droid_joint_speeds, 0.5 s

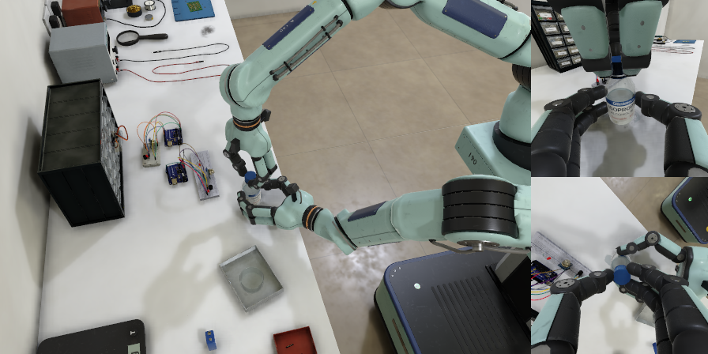R joints 11 54 13 69 164 -72 85, 723 -283 110, 0 0 -100, -64 77 0, 17, tips 0 -20 176, 15 20 177, -15 20 177. L joints -18 84 5 83 137 54 -116, 717 -274 41, 61 -74 -26, -77 -64 0, 39, tips 0 33 175, 15 -29 178, -15 -29 178. Torso joints 503. Camera 840 404 962, -14 -61 -78, -97 23 0

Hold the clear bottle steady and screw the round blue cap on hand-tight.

[0.14, 0.02, 0.26, 0.02, -0.21, -0.08, 1.17, 0.99, 0.000, 0.000, 0.000, 0.000, 0.003, 0.001, 0.000, -0.002, -0.001, 0.00, 0.01, 0.00, 0.00, 0.00, 0.00, 0.00, 0.84, 0.000, 0.000, 0.000, 0.000, 0.003, -0.001, 0.000, 0.003, -0.001, 0.003]
